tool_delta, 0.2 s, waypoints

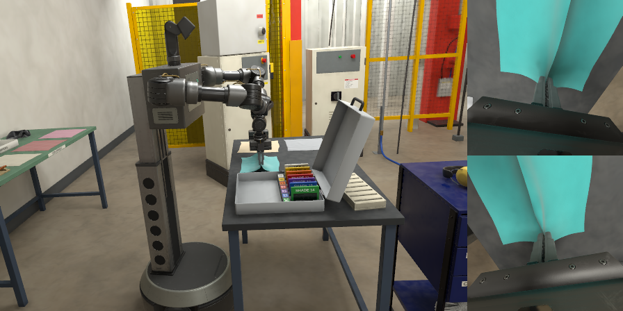R 106 615 1753, 0 100 0, 100 0 -3, 2. L 108 615 1959, 0 100 0, -100 0 2, 3. Base. Camera 662, -2 31 95, 100 6 0

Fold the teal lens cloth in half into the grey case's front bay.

R500499478500500500498 L499500478500500500503 B500500500
